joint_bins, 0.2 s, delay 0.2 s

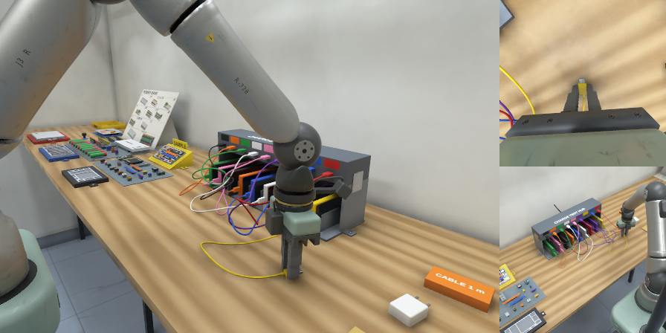R joints 34 34 3 105 -2 42 -6, 469 -271 14, 0 0 -100, -42 -91 0, 15. Torso joints 486. Base. Camera 89 -596 344, 63 73 -28, 76 -65 1

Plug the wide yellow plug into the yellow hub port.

128 118 128 125 129 141 127 0 128 128 128 128
